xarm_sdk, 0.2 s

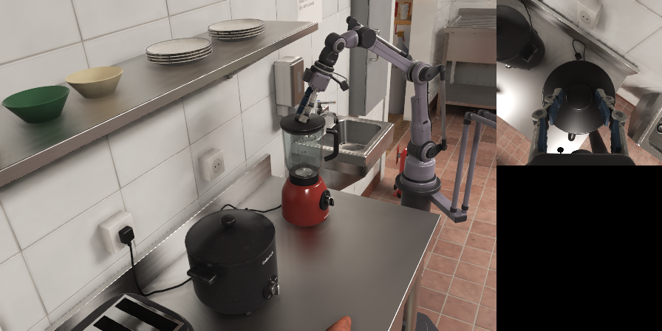R 487 80 1292, 43 -8 -90, -19 -98 0, 59. Camera 887 1356 1820, -14 -87 -47, -97 21 -9
arm.set_servo_cartesian([487.0, 79.6, 1292.0, -179.9, -26.0, -10.9])
arm.set_gripper_position(474)

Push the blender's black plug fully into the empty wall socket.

arm.set_servo_cartesian([483.1, 70.2, 1308.9, -179.7, -27.2, -11.1])
